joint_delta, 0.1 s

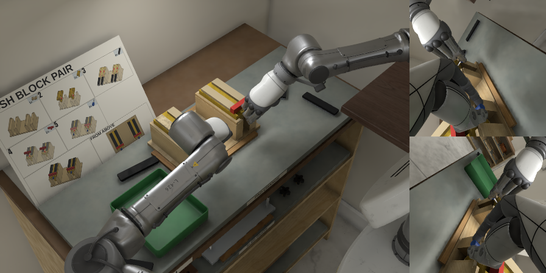R joints 72 83 -70 123 103 -42 -44, 597 -247 116, 36 0 -93, 2 100 0, 1, tips 17 38 134, 17 63 135, 7 48 72, -11 44 63. L joints 74 37 -64 115 66 -60 -4, 600 -76 115, 35 -1 -94, 2 100 0, 0, tips 17 -39 134, 17 -63 135, 7 -48 73, -11 -44 64. Torso joints 644. Base. Camera -17 533 1127, 48 -47 -74, -70 -71 -1

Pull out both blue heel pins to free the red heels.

R498505501508499502504499t500510497i501491497m500500497r500501499 L499501500508497497507499t501490497i502509497m500500498r500499498 B500500500
